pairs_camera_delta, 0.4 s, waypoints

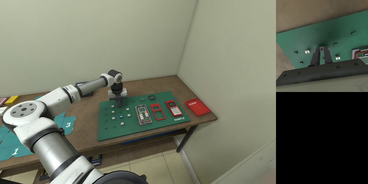R -126 86 716, 0 76 65, 97 -15 17, 14. Base. Camera 568, 0 -76 -66

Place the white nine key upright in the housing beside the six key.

position x=+1 y=-8 z=-8 grip=-2 | base forward=+0 left=+0 turn_left=+0.0
